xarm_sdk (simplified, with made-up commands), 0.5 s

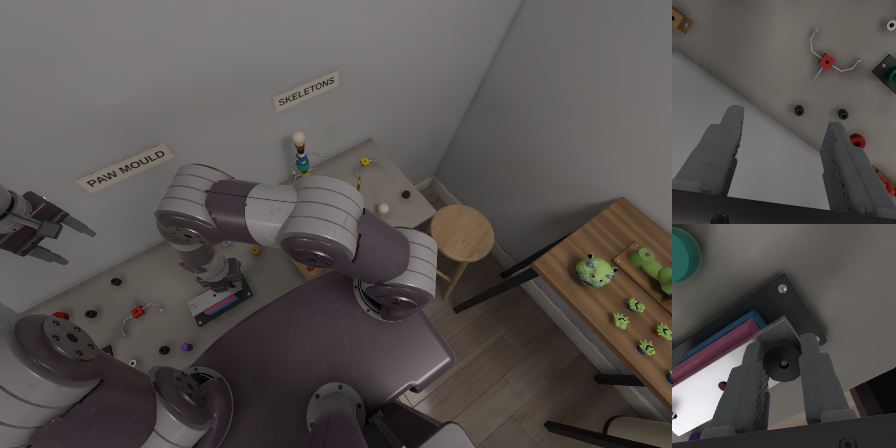R 332 99 79, 0 0 -100, -37 -93 0, 26. L 466 298 338, 1 -1 -100, -48 88 -1, 58. Base. Camera -5 -30 889, 37 -24 -90, -53 -85 0
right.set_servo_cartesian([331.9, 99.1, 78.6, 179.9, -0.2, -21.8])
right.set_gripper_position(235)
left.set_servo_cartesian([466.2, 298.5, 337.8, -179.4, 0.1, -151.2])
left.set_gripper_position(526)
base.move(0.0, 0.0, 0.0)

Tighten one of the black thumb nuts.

right.set_servo_cartesian([331.1, 98.9, 78.7, 180.0, -0.2, -79.0])
right.set_gripper_position(2)
left.set_servo_cartesian([466.3, 298.3, 337.8, -179.4, 0.1, -151.2])
base.move(0.0, -0.1, 0.0)
